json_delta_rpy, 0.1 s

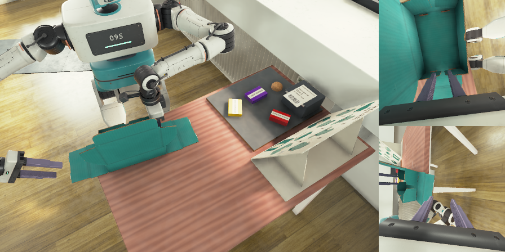R 430 -356 737, 1 76 -65, 2 -65 -76, 56. L 435 50 813, 2 0 -100, -100 -2 -2, 38. Base. Camera 1029 -5 1608, -57 18 -80, 33 94 -3

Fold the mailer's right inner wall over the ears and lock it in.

{"left": {"grip": 0.32}}
